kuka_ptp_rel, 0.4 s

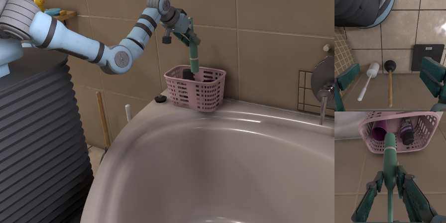R joints 44 22 81 20 -82 1, 617 -360 275, 69 -5 -72, 8 100 1, 28. L joints 12 0 103 0 -115 0, 356 212 63, 0 0 -100, 0 100 0, 120. Torso joints 100. Camera -612 -1190 740, 70 56 -45, 58 -81 -10

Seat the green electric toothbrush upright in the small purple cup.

R: PTP_REL {A1 2.31, A2 0.76, A3 -19.02, A4 2.63, A5 15.41, A6 -7.37}
R: GRIP(0.0)
